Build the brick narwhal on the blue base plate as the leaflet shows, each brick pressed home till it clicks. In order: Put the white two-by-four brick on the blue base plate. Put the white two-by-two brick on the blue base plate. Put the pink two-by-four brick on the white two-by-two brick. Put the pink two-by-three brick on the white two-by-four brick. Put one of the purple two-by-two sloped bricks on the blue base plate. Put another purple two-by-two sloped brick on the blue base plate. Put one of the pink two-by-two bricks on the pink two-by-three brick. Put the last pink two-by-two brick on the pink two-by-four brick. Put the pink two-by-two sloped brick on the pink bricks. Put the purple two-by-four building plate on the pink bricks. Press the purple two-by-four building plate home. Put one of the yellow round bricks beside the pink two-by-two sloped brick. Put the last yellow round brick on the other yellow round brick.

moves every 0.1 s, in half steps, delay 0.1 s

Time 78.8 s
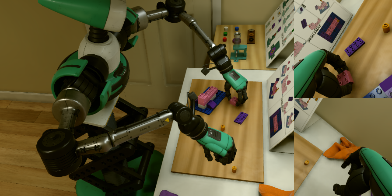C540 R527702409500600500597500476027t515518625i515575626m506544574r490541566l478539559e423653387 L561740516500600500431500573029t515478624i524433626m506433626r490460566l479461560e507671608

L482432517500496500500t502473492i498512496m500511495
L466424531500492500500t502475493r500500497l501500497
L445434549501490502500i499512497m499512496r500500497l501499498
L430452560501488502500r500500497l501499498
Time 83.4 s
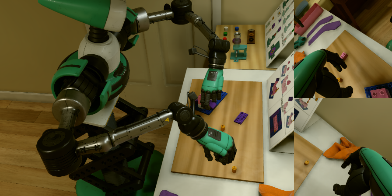C540 R527702409500600500597500476027t515518625i515575626m506544574r490541566l478539559e423652387 L530720494500600501548499587044t515483624i523424625m506424625r490459565l478461559e515668594

L472514414500588500500e520510351
L472518414499588498500e505508344
L472526414499588498500e485510336
L476534419500582500500e466506334
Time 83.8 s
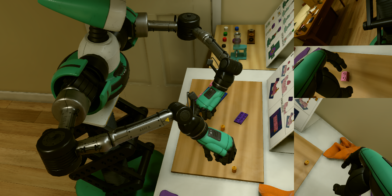C540 R527702409500600500597500476027t515518625i515575626m506544574r490541566l478539559e423652387 L524723476500600500591500541044t515483624i523424625m506424625r490459566l478461559e520671564

L480542437500564500500
L486544458499542498500
L493528481499522498500
L500510494
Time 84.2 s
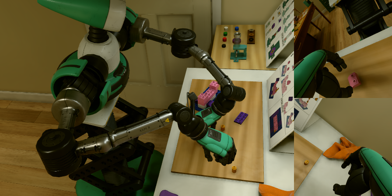C540 R527702409500600500597500476027t515518625i515575626m506544574r490541566l478539559e423652387 L520732464499600500600501501044t515483624i523424625m506424625r490459566l478461559e512673535

hold
hold
hold
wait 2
L503498501
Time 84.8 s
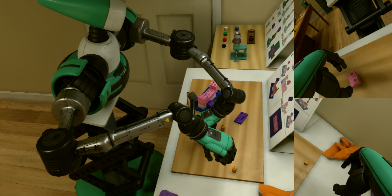C540 R527702409500600500597500476027t515518625i515575626m506544574r490541566l478539559e423652387 L521732463500600500600500499044t515483624i523424625m506424625r490459566l478461559e511674533

hold
hold
hold
L498516507
L498532513499498498500
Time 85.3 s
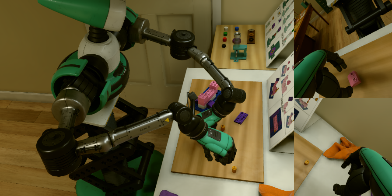C540 R527702409500600500597500476027t515518625i515575626m506544574r490541566l478539559e423652387 L521732463500600500600500499044t515483624i523424625m506424625r490459566l478461559e511674533

L499540511
L501534504500498500500t500497500i500503500m500503500
L500522500t500495500i500505500m500505500
Lt500495500m500505500
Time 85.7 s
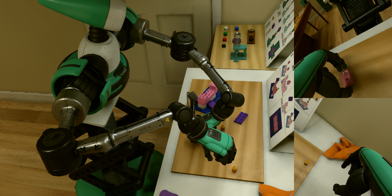C540 R527702409500600500597500476027t515518625i515575626m506544574r490541566l478539559e423652387 L521739465500600500600500501043t515483624i523425625m506424625r490459566l478461559e511677535

Lt500496500i500505500m500505500
L500500500t500496500i500505500m500505500
Lt500496500i500505500m500505500
Lt500496500i500505500m500505500
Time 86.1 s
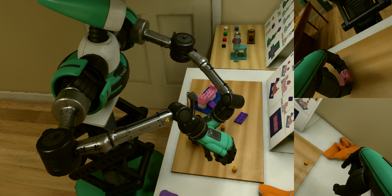C540 R527702409500600500597500476027t515518625i515575626m506544574r490541566l478539559e423652387 L521740465500600500600500501031t515477624i523431625m506431625r490459566l478461559e511678534

L500496500t500495499i500502499m500502499
L501474502500498500500t501485496i499506498m500506497r500500498l501500498
L501448508500492500500t502475492i499510496m499510495r500500497
L504428524500472500500t502475492i499512496m499512495l501500497e536468568
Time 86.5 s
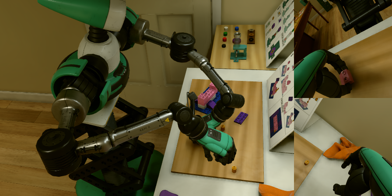C540 R527702409500600500597500476027t515518625i515575626m506544574r490541566l478539559e423652387 L521738465500600500600500501027t515475624i523433625m506433625r490459565l479461559e511677535

L511420543500448500500i499513496m499513495r500500497e544466610
L513430561500428500500r500500497l500500498e540474641
L516446571498416501500i498513497l500500498e524482655
L515462573499410503500m500512496r500500497l500500498e507484654
